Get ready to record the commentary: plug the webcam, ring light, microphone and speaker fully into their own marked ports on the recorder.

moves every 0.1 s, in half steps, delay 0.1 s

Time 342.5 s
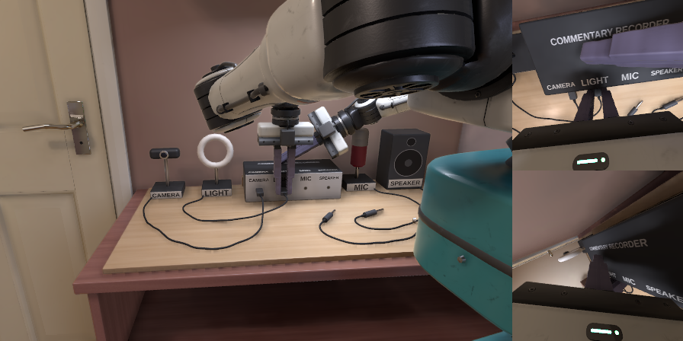C518 R513565469414551502544575451000e625505423 L517579450500600500600500507016e488513381

L497502504500500500515
hold
hold
hold
L500504502
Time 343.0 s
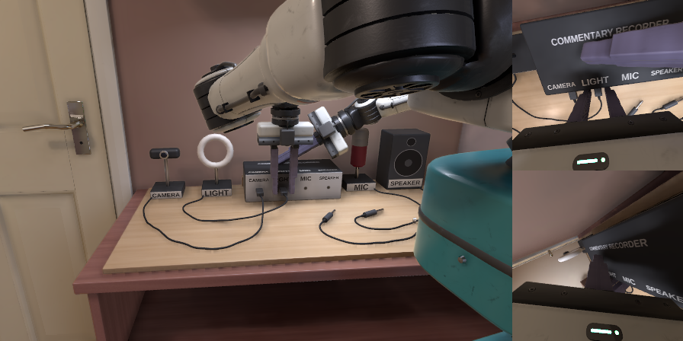C518 R513565469414551502544575451000e625505423 L516579450500600501600500507031e488513380

hold
R499532494 L500502502
R499524494 L498492502
R501510494 L498480500498500498500
R509490493499498494500 L496460497497496493500
R522468489499498492510 L497442495496490489500
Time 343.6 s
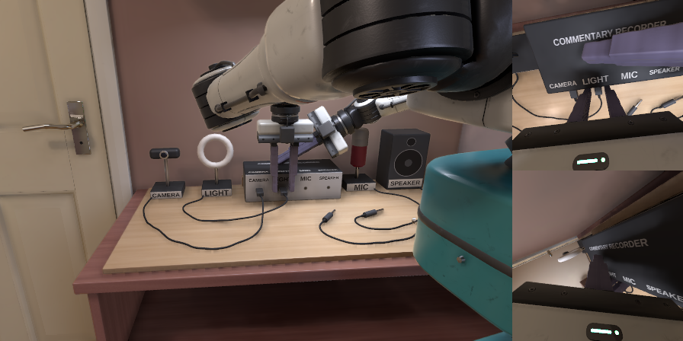C518 R513565469415552501545574450000e625504423 L516577450500600500600500507031e487512380

R545458485502500488506 L499440496495486483500
R565472474501498482508 L498452500493484479496
R574488468502498478500e547414500 L501466508494482477500
R573494463502498476500 L504478511494480475493e498488502
